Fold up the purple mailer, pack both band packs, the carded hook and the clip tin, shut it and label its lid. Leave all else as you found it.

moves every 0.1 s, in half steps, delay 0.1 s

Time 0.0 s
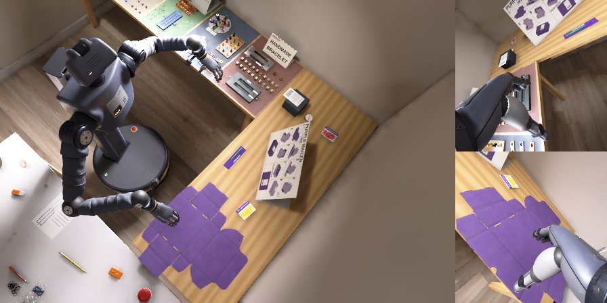C569 R463889314500600500592500460096t515488623i521606624m504606625r487607622l472604602e363862316 L511872502500600500408500540096t515512623i521394624m504394625r487393622l472396602e432868546

hold
R500494500 L500494500
R500480500e500482500 L500482500e500482500
R500464500e500464500 L500464500e500464500
R500452500e500454500 L500450500e503454501
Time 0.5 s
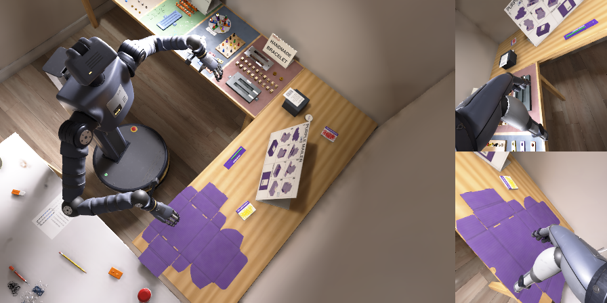C569 R463885314500600500592500460096t515488623i521606624m504606625r487607622l472604602e363858316 L511868502500600500408500540096t515512623i521394624m504394625r487393622l472396602e433864546

R498450501e502454499 L498448501e505454502
R500450500e502456499 L500452500e504456503
R500458500e500458500 L500458500e500458500
R500462500e498458501 L500462500e497460499
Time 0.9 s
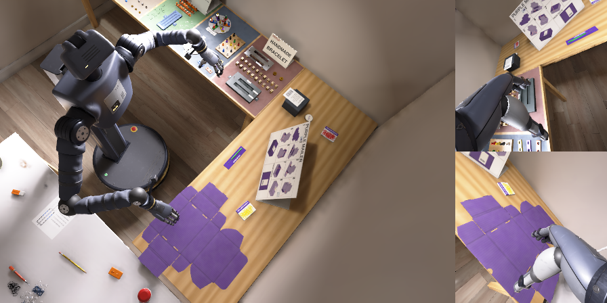C569 R463874314500600500592500460096t515488623i521606624m504606625r487607622l472604602e364848316 L511858502500600500408500540096t515512623i521394624m504394625r487393622l472396602e434854546

R500472500e497462504 L500470500e492464497
R500486500e497478504 Le492478497
hold
hold
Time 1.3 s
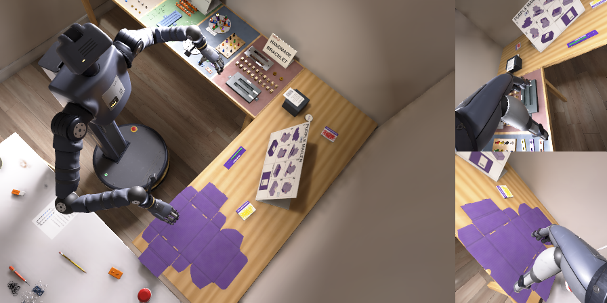C569 R463871314500600500592500460096t515488623i521606624m504606625r487607622l472604602e363843316 L511854502500600500408500540096t515512623i521394624m504394625r487393622l472396602e432849546

hold
hold
R504494507504514494500r500498500l500499501 L503494479493486499500r500503500l500502501
R507490514507528487500t500508502i500496501m500498500r500495500l500497502 L505490457486472498500t500492502i500504501m500502500r500505500l500503502
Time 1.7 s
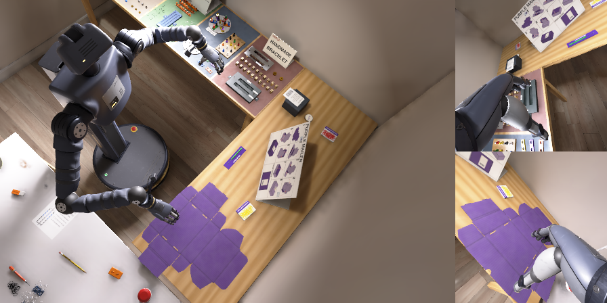C569 R464870315502600501590499456096t515488623i521606624m504606625r487606622l472604602e364844317 L512854501500600498407501537096t515512623i521394624m504394625r487394622l472396603e433850545

R511492517511534486500t500503501i500497501m500497500r500497500l500498501 L507490447483466497500t500497501i500503501m500503500r500503500l500502501
R512494519511534486500t500509502i500494501m500495500r500496500l500496502 L509492446483466497500t500491502i500506501m500505500r500504500l500503502
R512494519511534486500t500521503i500489502m500492500r500497500 L509494446481466498500t500479503i500511502m500508500
R512494519511534486500t500504500i500495500m500495500r500495500l500498501 L507494447481466498500t500496500i500505500m500505500r500505500l500503501
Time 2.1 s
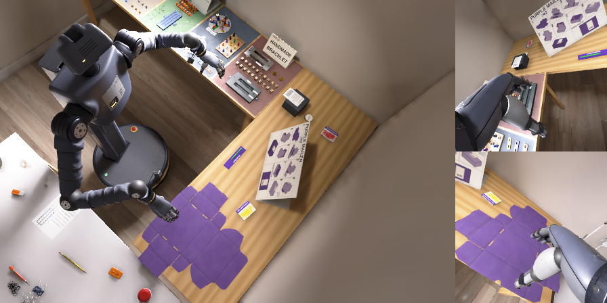C569 R467869319514599507576494435086t515499626i521598626m504601625r488601622l472598606e366851322 L513852489504599486401505512085t515501626i521402626m504399625r488399622l472400605e438854539

R512494519509536487500t500499500i500500499m500499500 L507496447483464497500t500502499i500499500m500501500l500502501
R513496521509534487500t500504500i500497500m500498500r500496500l500499500 L507498447483464497500t500496500i500503500m500502500r500505500l500503501
R513496521511534486500t500497499i500499500m500496500r500497500 L507500447483466497500t500503499i500499499m500501500r500503500l500502501
R513498521511534486500t500502500i500497501m500498500r500496500l500498501 L507502447483466497500t500490501i500506501m500505500r500504500l500503502
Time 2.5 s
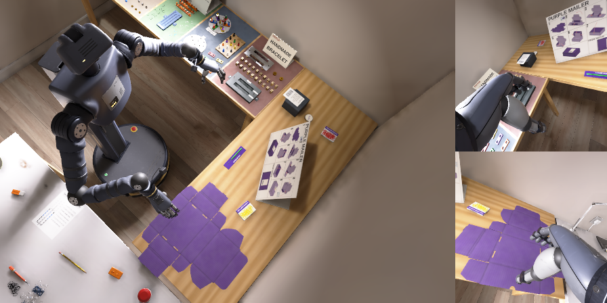C569 R470867323526596509556493417076t515504626i521594626m504597625r488596622l473594607e370858329 L515851477511596475401507485077t515496626i521406626m504403625r488404622l472404606e444859530

R513500521509534487500t500513500i500491500m500495500r500497500 L506502445480466496500t500505498i500499499m500503500
R513500521509534487500t500499499i500498499m500495500r500496500l499499500 L506504445481466498500t500501500i500501500m500501500r500504500l500503501
R513500521511534486500i500500499m500495500r500497500 L507508447483466497500t500489500i500507500m500504500r500503500l500502501
R513502521511534486500t500493498i500500499m500495500r500495500l500497501 L507510447483466497500t500498499i500503499m500505500r500505500l500502501
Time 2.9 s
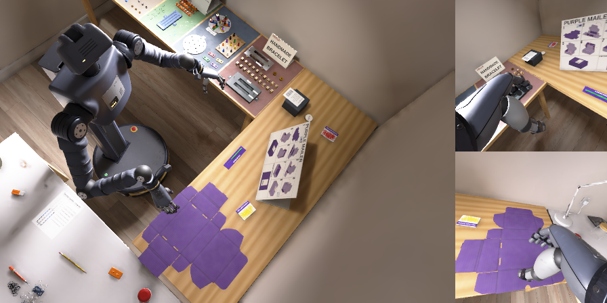C569 R473867328538592508532495405072t515505625i521590625m504591625r488592622l472592608e376864339 L517852465520592467409505459075t515496625i521408626m504406625r488408622l473409609e447865517

R511504521509534487500t500499499 L505512448483466497500t500501499i500502499
R512504523508534485500t500503500i500495500m500495500r500495500l500497501e528520542 L505514448483466497500t500503499i500502499m500505500r500505500l500503501
R513504522511534486500t500505500r500497500 L507516447483466497500t500499500i500502500m500501500r500503500
R513504521511534486500i500495500m500495500r500496500l500496500 L505520448483466497500t501487500i500507501m500503500r500504500l500504500
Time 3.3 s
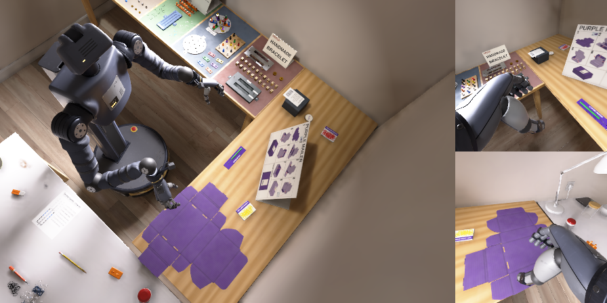C569 R476868332550587503507500400067t515505625i521586625m504586625r488587622l472589609e382869348 L519855454532587462422500437067t515494625i521412625m504412625r488414622l472411609e448870501

R513506521509534487500t500504500m500497500l500497500 L505522448483466497500t500498500i500504500m500503500l500502500
R513508522509534487500t500504500i500496500m500496500r500496500l500496500 L504526451481468498500t500497500i500505500m500505500r500504500l500503500
R513508522510534484500t500504500i500497500 L505530453481468498500t499500500i500503500m500505500l500503500
R511510521510534484500t500504500i500496500m500495500r500495500l500496500 L504534455483466497500t500497500i500505500m500505500r500505500l500504500
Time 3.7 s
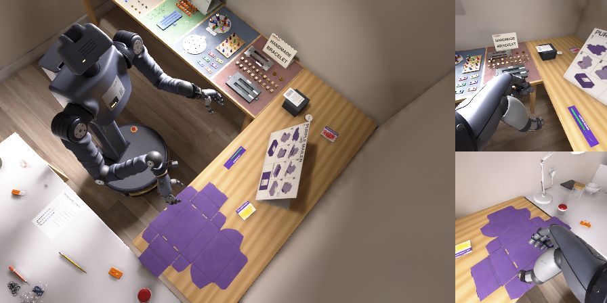C569 R479869336559581496482508402057t515510625i521582625m504582625r488583622l472584609e388873359 L521860443543581460440492420057t515489625i521418625m504416625r488418622l473415610e444873487

R510514520509534487500t500504500e522506543 L504540460483466497500t500497500m500505500l500504500e478506451
R512518519510530488500t500504500i500495500m500495500r500495500l500495500 L504546462484470499500t500497500i500505500m500505500r500505500l500504500e478504460
R512520519507522492500t500504500 L504552467488478499500t500496500m500505500l500504500
R510520515504512494500t500504500 L503552474495488498500
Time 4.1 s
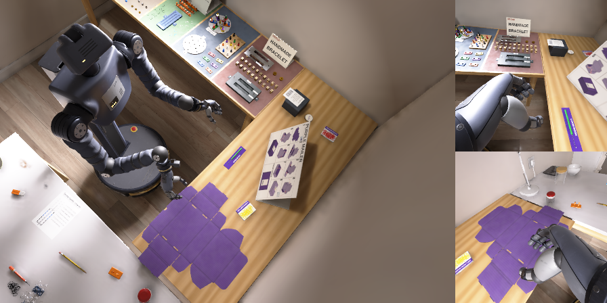C569 R481872340564576487462516409048t515514625i521577625m504577625r488577622l472579609e392874368 L522870435552576461458483411048t515485625i521423625m504422625r488423622l473421609e439874478

R504514509501504497500t500506500i500497500m500498500 L501534484497494499500t500492499i500505500
Rt501515498i500492499m500495499 Lt501482497i500510499m500505499
R500500500t500503500i500498500m500499500 L500500500t500500499i500499500m500501500
Rt500497500i500502500m500501500 Lt500505500i500496500m500499500
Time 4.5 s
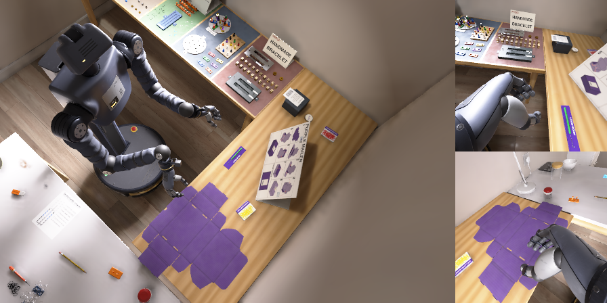C569 R482874341564575486461517410032t516525624i521571625m504573625r488577622l472578609e391874369 L522874433554575462461482410030t516473623i521430625m504426625r488423622l472422609e437875477

hold
Rm500502500 Lm500499500
B500500497
B500500490
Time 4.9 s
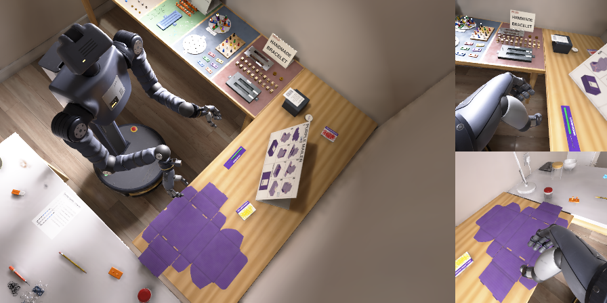C569 R482874341564575486461517410043t515518624i521575625m504576625r488577622l472578609e391874369 L522874433554575462461482410043t515482624i521424625m504424625r488423622l472422609e437875477

B500500478
R499500498 L499500498 B500500465
R498500496 B500500454
R496500497 L498500496 B500500445
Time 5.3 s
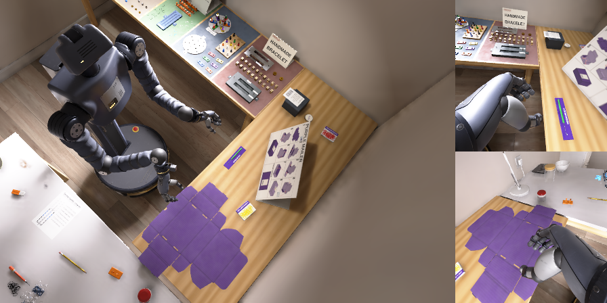C569 R472874332563575480452517414043t515518624i521575625m504576625r488577622l472578609e385874368 L521874419550575457452482414043t515482624i521424625m504424625r488423622l472422609e440875471

B500500438
L499498498500502500500 B500500431
R499500498500502500500 B500500426
B500500422
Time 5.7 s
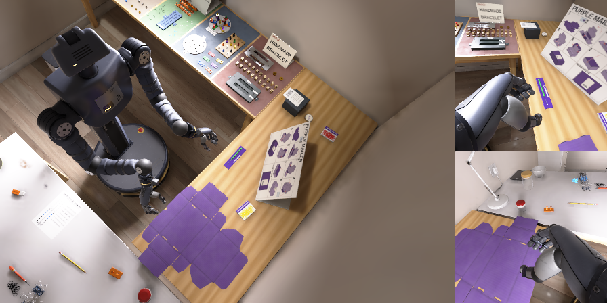C569 R448874315557575468436517425043t515518624i521575625m504576625r488577622l472578609e370874369 L514874391540575448435482426043t515482624i521424625m504424625r488423622l472422609e445875458

L499500498 B500500420
B500500420
B500500423
B500500427
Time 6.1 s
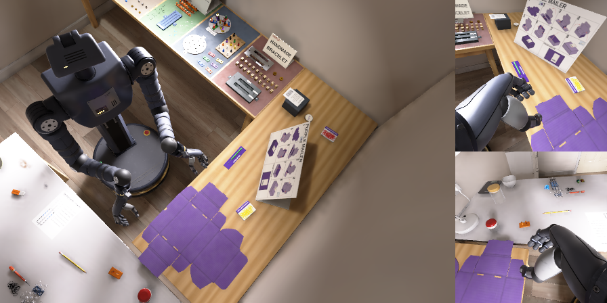C569 R417874302548575455420517443043t515518624i521575625m504576625r488577622l472578609e353874373 L498874360526575440420482443043t515482624i521424625m504424625r488423622l472422609e447875442

B500500432
B500500439
L501500502 B500500447
R501500502 B500500457
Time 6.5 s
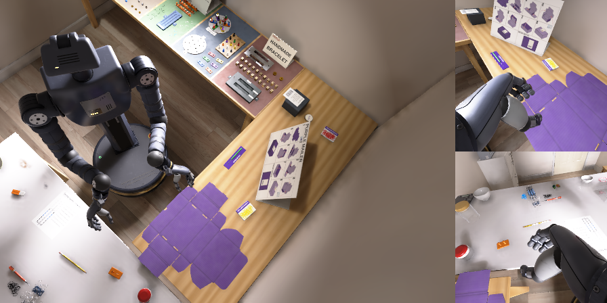C569 R390874297539575447411517459043t515518624i521575625m504576625r488577622l472578609e341874379 L481874340515575436411482459043t515482624i521424625m504424625r488423622l472422609e446875430

B500500468
R503498501 L504500503 B500500480
B501500491
R504500500500498500500 L504500503500498500500 B507500498
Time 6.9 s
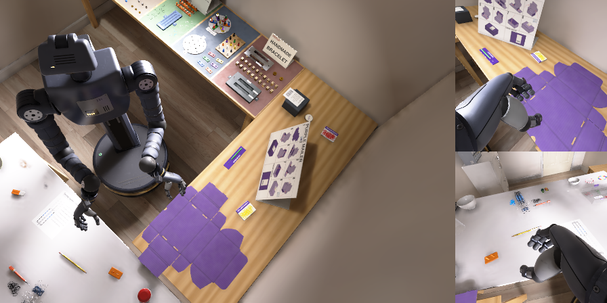C569 R380874297535575445408517465043t515518624i521575625m504576625r488577622l472578609e337874381 L474874333510575435408482465043t515482624i521424625m504424625r488423622l472422609e445875425

B519500501
B534500501
B547500501
B555500501
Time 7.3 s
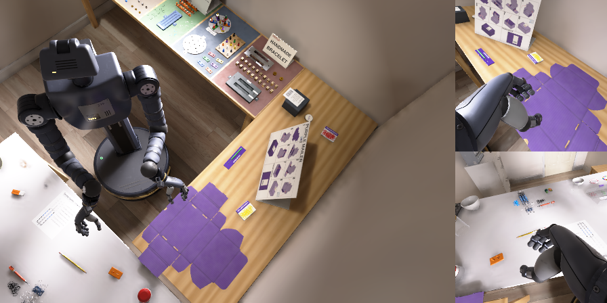C569 R386874286536575445408517464043t515518624i521575625m504576625r488577622l472578609e342874369 L479874322511575435408483464043t515482624i521424625m504424625r488423622l472422609e450875413

B559500500
B559500500
B554500500
R499498503 L498498501 B545500500
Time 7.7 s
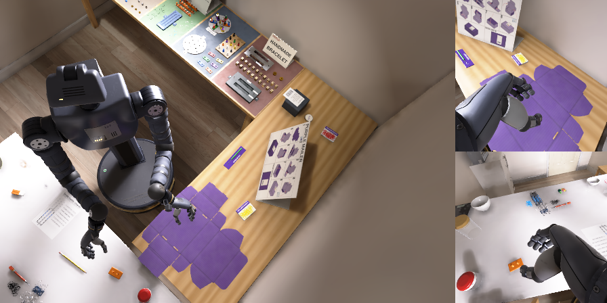C569 R395874262536576445408517464043t515518624i521575625m504576625r488577622l472578609e351874346 L488874298511575435408482464043t515482624i521424625m504424625r488423622l472422609e459875390

B532500500
B518500500
B505500504
B499500515
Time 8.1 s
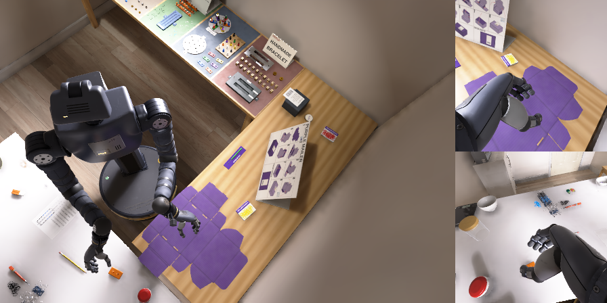C569 R399874253536576445408517464043t515518624i521575625m504576625r488577622l472578609e354874337 L492874290511576436409483464043t515482624i521424625m504424625r488423622l472422609e462875381

B499500532
L504500503 B500500547
R507502496 B500500559
L504502500 B500500567
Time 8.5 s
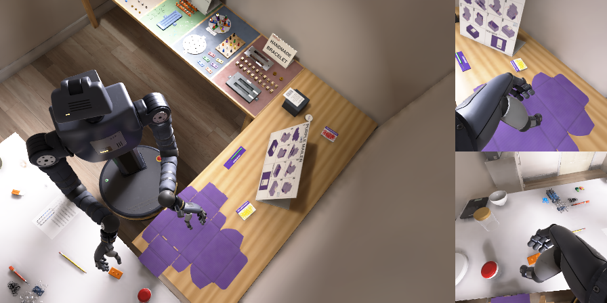C569 R417874255543575450414517452043t515518624i521575625m504576625r488577622l472578609e362874333 L504874303519575437414483452043t515482624i521424625m504424625r488423622l472422609e463875391

B500500571
R499498503 B500500569
B500500563
B500500554
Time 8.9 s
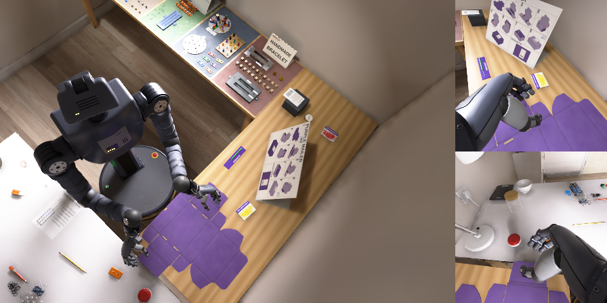C569 R445874263552575460425517436043t515518624i521575625m504576625r488577622l472578609e376874328 L521874328532575442425482436043t515482624i521424625m504424625r488423622l472422609e464875404

B500500542
R497500499 B500500526
B500500510
R495500498 L496500497
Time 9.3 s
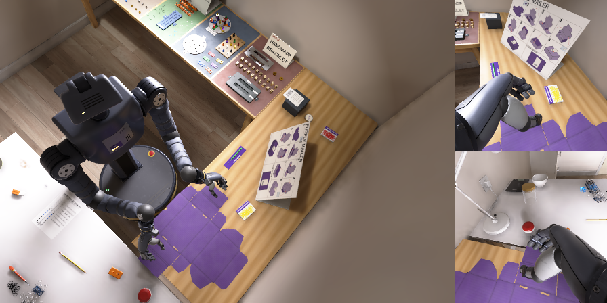C569 R457874268555575464431517430043t515518624i521575625m504576625r488577622l472578609e382874326 L527874339537575445431482430043t515482624i521424625m504424625r488423622l472422609e463875410

hold
L499500498
hold
hold
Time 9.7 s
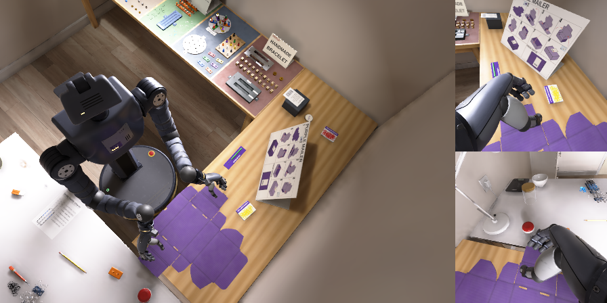C569 R456874267555575464431517430043t515518624i521575625m504576625r488577622l472578609e382874326 L527874338537575445431483430043t515482624i521424625m504424625r488423622l472422609e463875410

hold
hold
Lt500502501i500498501m500501500
Lt500508502i499490502m500511495r500507498l500502500
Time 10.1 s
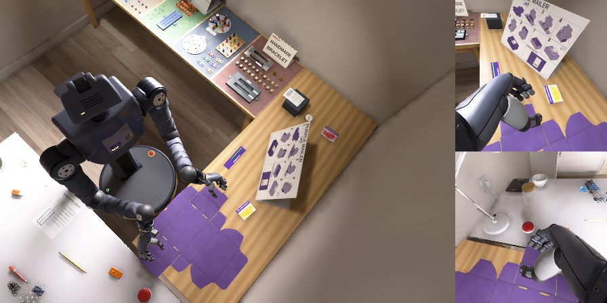C569 R456874267555575464431517430043t515518624i521575625m504576625r488577622l472578609e382874326 L527874338537575445431483430043t515482624i521424626m504424625r488423622l472422609e463875410

Lt500519502i497480501m501528476r501526484l503518496
Lt500525499i495477498m501530463r502535464l506536479
Lt500522497i495481496m503519458r502526455l506535461
Lm502506476r501511462l502521459
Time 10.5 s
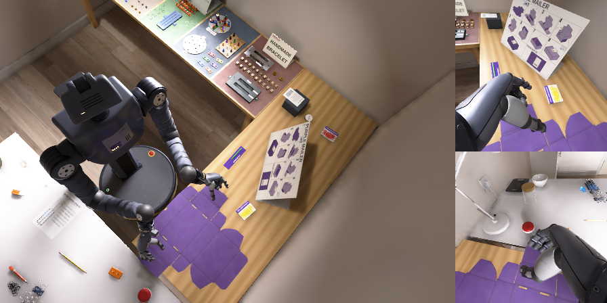C569 R456874267555575464431517430043t515518624i521575625m504576625r488577622l472578609e382874326 L527874338537575445431482430064t515507625i516399625m506456588r489458587l478457589e463875410

Lm500501490l501504471
Lm500500495r500500492l501500490
Ll500499496
Lr500500499l501500498
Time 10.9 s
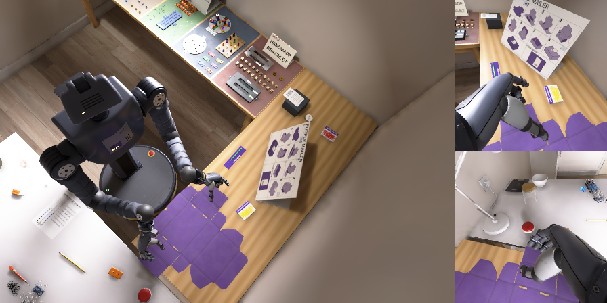C569 R456874267555575464431517430043t515518624i521575625m504576625r488577622l472578609e382874326 L527874338537575445431482430072t515512623i515395623m506457575r490460567l478462562e463875410

hold
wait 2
Rt500498500i500504501m500497499r500499500
Rt500490501i499513502m500484491r500491498l501496500
Rt500479501i496520501m501472474r501473482l504478494
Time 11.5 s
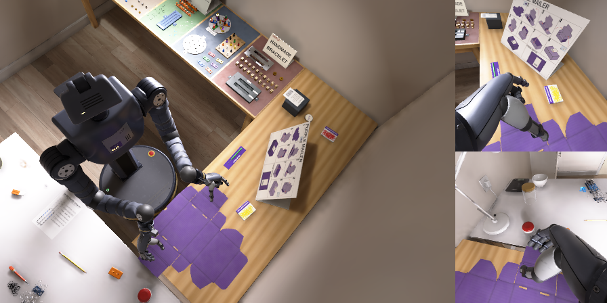C569 R456874267555575464431517430046t515515625i521580626m504571623r488574621l473577609e382874326 L527874338537575445431482430072t515513623i515395623m506457574r490460566l479462560e463875410

Rt500475499i495521499m502474462r502466462l506463476
Rt500479498i495518497m502484465r502475450l505467459
Ri498510497m501496478r501490467l501484459
Rm500497490l500497476
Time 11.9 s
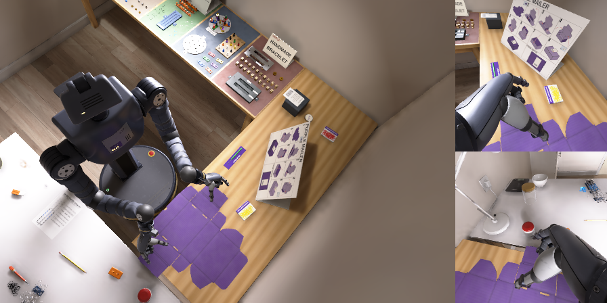C569 R456874267555575464431517430070t515489623i515603625m506544581r490540572l478538570e382874326 L527874338537575445431482430072t515513623i515395623m506457574r490460566l479462560e463875410

Rm500499494r500500498l501501490
Rm500499496r500500496l501500496
Rr500501496l501500498
hold
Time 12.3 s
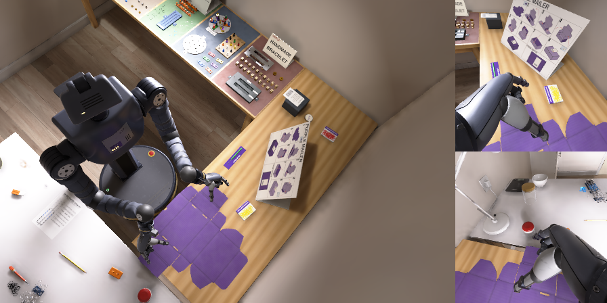C569 R456874267555575464431517430070t515488623i516602625m506543575r490540568l479539560e382874326 L527874338537575445431482430072t515513623i515395623m506457574r490460566l479462560e463875410

hold
Rr500500499
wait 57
R512508492501500502500t500502501i499500500 L504510485503498501500t500498500i500504501
R524516486503500505500t500504501i499496501m500500499 L506520468506498504500t500491502i500510502
R530520480504500507500t500517504i500483503m500500497r500500498l500500498 L507524461506498504500t500493502i500513503r500500499l500499499
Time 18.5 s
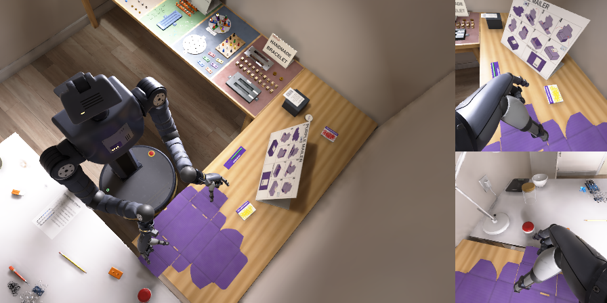C569 R458875266554576465431517430069t515488623i515601625m506543575r490540566l479539560e384873325 L527875337537576447432483429069t515511623i515397624m506457574r490460566l479462560e463874407

R530522480503500505500t500506501i500497500m500501500r501500500l500500499 L505526462506498504500t500483504i501522502m500500497r500500497l500500498e520488472
R528522484503500505500t500504500i500501499m500500501r500500501l500500501 L507526465506498504500t500495500i500504500m500499500r500499500l500499500e525488474
R526522485503498505500i500504498r500500501l500500501 L506526468506498504500t500494499i500499499m500500501r500500501e526486476
R525524483501498506500 L506530468506498504500t500500499i500499499m500500501r500500501l501500500e519486475
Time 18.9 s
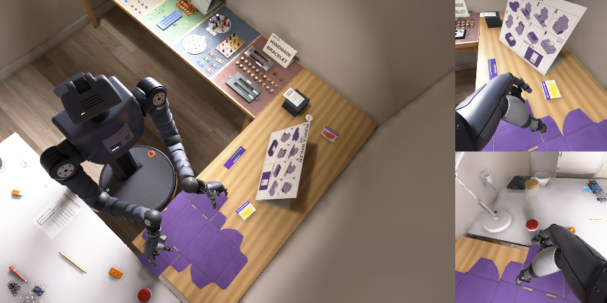C569 R464880262551579467430515430057t515497625i515596626m506544574r490540566l479539560e390872323 L529881329535580451433485427049t515498626i515413626m506456573r490460565l479461559e467871401

R525526483502500508500t500501500i500496500 L507532470508498503500t500487501i501516500m500500497r500500497l500500497e521486476
R524526486503500505500t500504500 L505534470507498505500t500499499i500502496m500500499r500500501l500501500e519486475
R524528486503500505500i500495498 L507536474507498505500t500499498i499500492m500500501r500500501l500500501e520486477
R520530486503500505500 L505540475506498504500t500501493e515486477
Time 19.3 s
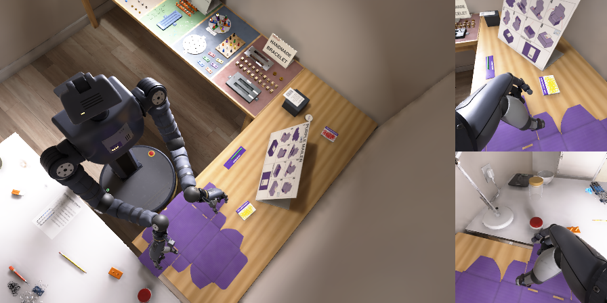C569 R469886259547582468430513430053t515499625i515592626m506543575r490540566l478539560e394869321 L530889322534583456435487425040t515492625i516419624m506456573r490460565l478461558e471868396

R520530486503498505500t500503499i500496494 L506544477506498504500t500498492i500500492e519484479
R518532487503498505500t500503499 L506548477506498504500i500501495e523482479
R516536487504500507500t500504497i500496493e515488481 L508552480506498504500t500496492i501504492e524482481
R516540487504500507500t500505493e514488479 L510554484506498504500t500494492i500503496e516484479
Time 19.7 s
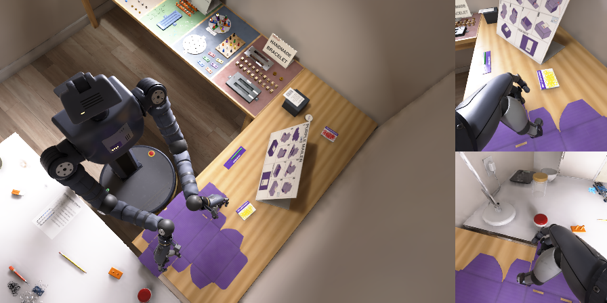C569 R473893256544585470430512430046t515504624i515586620m506543575r490540566l478539560e398867319 L531899317532586461437489423040t516491617i515417614m506456574r490460566l479461560e476865392

R515544486503500505500t500504493i500496493 L510554488506498504500t500491498i501507499m500500498r500500499l500500499e515484477
R516546487503500505500t500503493 L506552490507498505500t499499497i500503497m500501500r500499500l501500500e518480478
R513546489503500505500t500505491i501496493 L506550495506498504500t500498500i500503499m500500499r500500499e519480479
R510548488503498505500t500505492 L505546497506498504500t500491498i501508497m500500498r500500498l500500498e518482482
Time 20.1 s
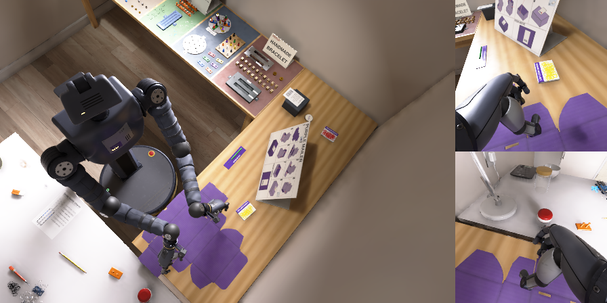C569 R476903253539588472429510430038t515509616i515581612m506543575r490540566l478539560e402864317 L533910315531589467438492422030t515485612i516424610m506457574r490460566l479461559e479861387

R506550490503498505500t501505493i501496496 L503542501t501498495i500501498m500500501r500500501l500500501e515486486
R504546491503500505500t500505496e513486487 L501534502503500501500i500499498r500500501l500500501e508490489
R502542495503500505500t500506499i500494498m500500498r500500499l501500499e511486481 L501530502t501503496m500500502e504492491
R497536495500500504500t500512498i501488497m500500497r500500497l501500497e508490485 L498530501t500501499e504494491
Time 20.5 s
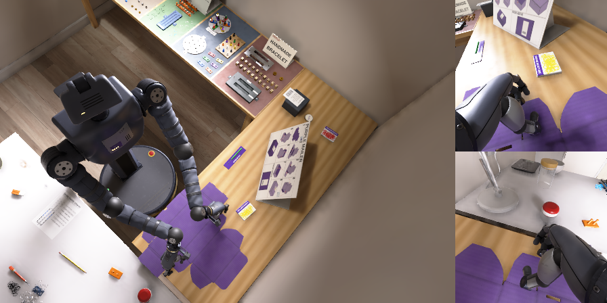C569 R478913251536590474429508430029t516516607i516577607m506543575r490540566l478539560e405862314 L534919315530590469439493421026t516482607i516425607m506457574r490460566l479461560e481858385

R496534497t500501499i500498500m500501500r500500499l501500500 L500526500e504494491
R499532498501500502500i499504501m500500501r500500501l500500501
R503532501m500500502 L501518502i500500501
R505526497 L501518502
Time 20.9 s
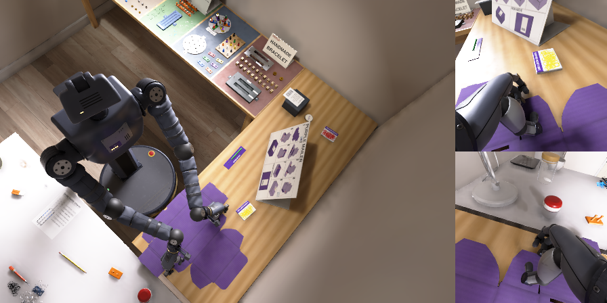C569 R477920251534590474429507430025t516519606i516574607m506544574r490540566l479539559e407860314 L534921315530590469439493421026t517482606i517424607m506457574r490460566l479461560e482857384

R504520498
R502520499e499498494 Li499500502
Rt501498501i500500501e499500494
Lt498501500
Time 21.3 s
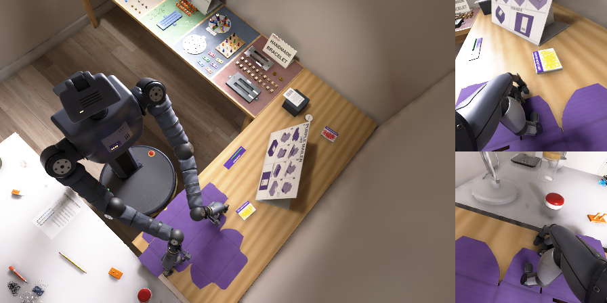C569 R477921251535590474429507430026t516519606i516576606m506543574r490540566l479539559e407860312 L534921315530590468439493421026t517482606i517424607m506457574r490460566l479461560e482857384

Ri500500502
R502518499t500497501 L499518498i499499502
R507514505 L494514492t498501501
R514510511t500497501i499501502 L488508486e498490487
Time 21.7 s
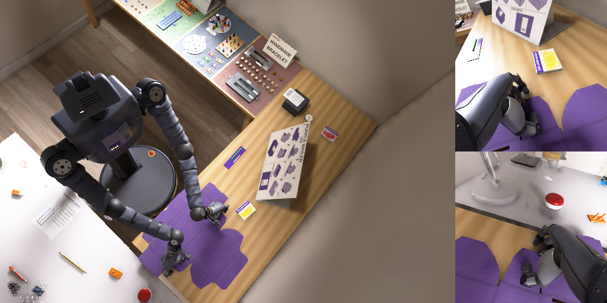C569 R477921251535590474429507430026t517519606i517576607m506543574r490540566l479539559e407860313 L534921315531590469439494421026t517482606i516424607m506457574r490460566l479461560e482857383

R519508515 L484508481t498501501e499488485
R514508515t499497501 L485510483i499500502e498490483
R511510513e503496496 L487510487e498492487
R506508508504500498500e497496490 L491508491497500504500t499502500e502496495
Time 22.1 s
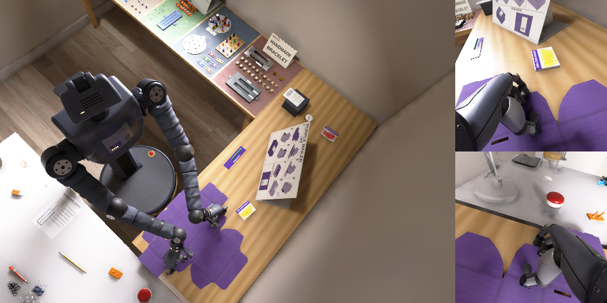C569 R480921254534590474429506430029t517517607i516577608m506543574r490540566l479539559e409859313 L532921312531590469439494421027t515482607i516422608m506457574r490460566l479461560e483855381

R502500504511500490500t499499500 L495502494489500510500t500500499i499500501e515504517
R501490502519500484500t499499501i500498500 L496492497481500516500t501495499i500505499m500500498r500500499l500500499e524512539
R501480502524498477500t500503500i501494498m500500498r500500499l500500499 L497484499475500522500m500500497r500500497l500500497
R502472504525498474500t500504500r500500498l500500498 L496474497471500523500m500500497
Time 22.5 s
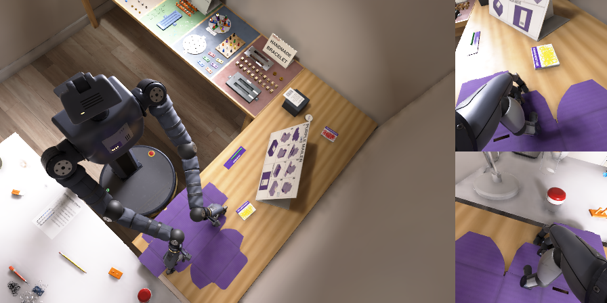C569 R480919254543589484430521431031t516516608i516579609m506543574r490540566l479539559e404861311 L531919312522589460441480422025t516479606i516420609m506457573r490460565l478461559e487857388

R504466507519500479500t500505499i501492497m500500497r500500497 L493464495476500519500i501506498m500500497r500500497
R511464513512500487500m500500497l500501498 L487462488483502511500t501498499i501508498m500500497r500499498l501499498
R524464526509500491500t500503499i500492498r500501498 L476462474488502508500r500499498
R536464540511498490500i500492499m500500498r500501498l501501498 L465462462490502507500t501498499i501510498m500500498r500499498l500499498
